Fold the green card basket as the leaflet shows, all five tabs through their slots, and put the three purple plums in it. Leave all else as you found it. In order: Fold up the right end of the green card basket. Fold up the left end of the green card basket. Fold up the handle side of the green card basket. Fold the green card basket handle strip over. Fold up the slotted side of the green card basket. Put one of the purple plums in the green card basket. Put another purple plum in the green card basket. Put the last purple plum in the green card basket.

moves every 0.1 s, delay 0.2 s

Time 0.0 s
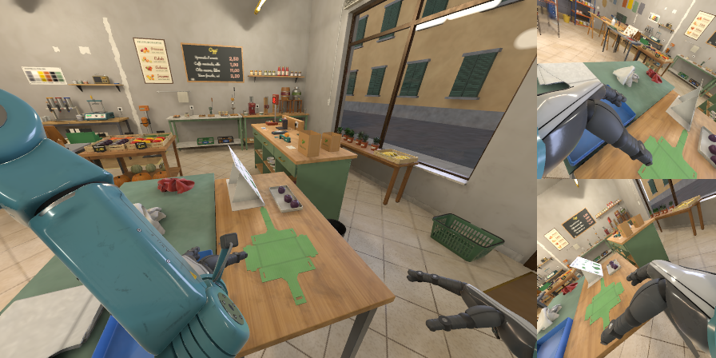C525 R582595307411530536540511591096t515488623i521606624m504606625e593608205 L472579322527549583596483478096t515512623i521394624m504394625e433509290 E496526

hold
B500499500
B501495502
B502489504
B504483505
B505477506
B506472508
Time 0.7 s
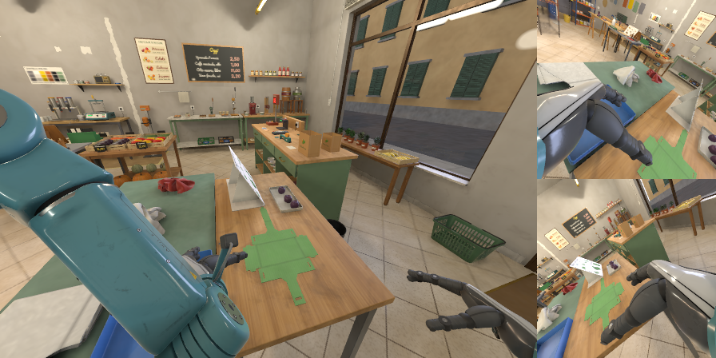C525 R582595307411530536540511591096t515488623i521606624m504606625e594608205 L472579322527549583596483478096t515512623i521394624m504394625e434509291 E496526

B507467510
B508462511
B509458512
B510453514
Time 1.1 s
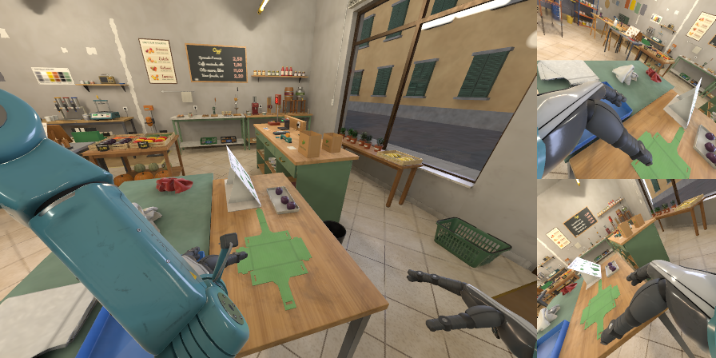C525 R582595307411530536540511591096t515488623i521606624m504606625e594608205 L472579322527549583596483478096t515512623i521394624m504394625e433509291 E496526

B511449515
B512446516
B512442517
B513439518
